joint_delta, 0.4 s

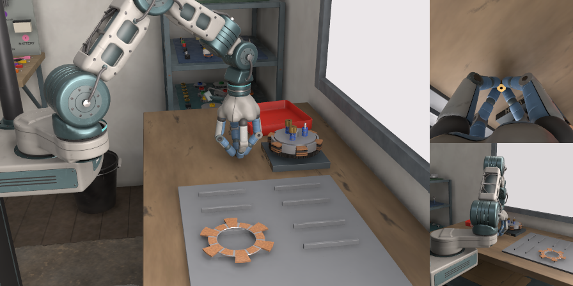R joints 50 -76 34 99 0 47 21, 537 54 32, 0 0 -100, 100 8 0, 13, tips 0 -16 156, 16 0 157, 0 16 157, -16 0 157. Torso joints 534. Base. Camera 355 -1121 582, 9 91 -41, 99 -11 -2

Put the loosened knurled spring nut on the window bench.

R499502518504500476498487t500510495i482500490m500483490r518500490 B500500500
